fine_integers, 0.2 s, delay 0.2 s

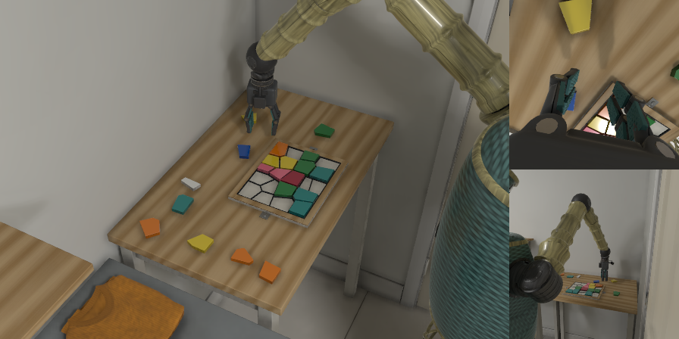R 813 -252 61, -1 0 -100, -92 -39 1, 60. Base. Camera 28 978 1173, 41 -63 -66, -84 -55 -1
81326,-25239,6111,26181,-17304,-147,6025,0,0,0

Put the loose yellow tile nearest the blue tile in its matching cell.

88965,-30629,4648,27261,-15558,-113,6025,10,0,-1
